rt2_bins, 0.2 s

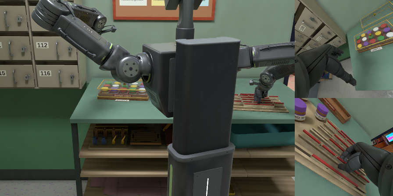R 243 -534 30, 0 0 -100, 89 -46 0, 13, tips 12 26 105, 20 52 105, 5 52 105, -8 34 56, -18 33 50. L 462 236 278, 0 0 -100, -100 0 0, 81, tips 13 10 103, 18 -89 104, 3 -90 105, -11 -90 102, -24 -88 86. Base. Camera -937 518 581, 88 -34 -34, -36 -93 1

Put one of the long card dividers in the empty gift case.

0 128 128 128 128 128 128 234 128 132 128 128 125 128 128 125 128 128 128 128 128 128 128 128 128 128 128 128 128 0 128 128 128 128 128 128 128 128 128 128 128 128 128 128 128 128 128 128
